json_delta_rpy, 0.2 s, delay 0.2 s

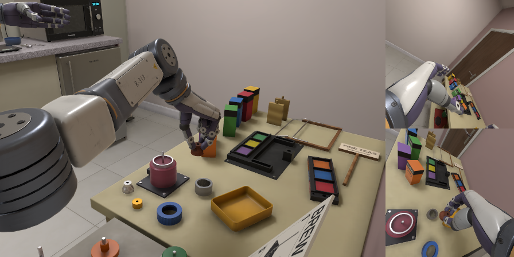R 550 -507 149, 0 0 -100, 86 -51 0, 9, tips 16 34 124, 24 59 125, 6 57 126, -10 43 56, -22 42 51. L 587 49 386, 28 -94 -17, -96 -27 -6, 96, tips 15 12 123, 21 -106 124, 4 -106 125, -13 -107 122, -28 -104 102. Camera 30 -847 471, 75 51 -42, 57 -82 2

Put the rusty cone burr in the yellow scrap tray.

{"right": {"position": {"x": 0.5, "y": -38.7, "z": -14.4}, "rotation": {"roll": -0.1, "pitch": -0.1, "yaw": -1.4}, "grip": 0.00, "thumb": {"thumb_x": 0.5, "thumb_y": 5.8, "thumb_z": -3.1}, "index": {"index_x": -0.1, "index_y": -2.4, "index_z": -1.5}, "middle": {"middle_x": -0.2, "middle_y": -3.3, "middle_z": -2.3}}}
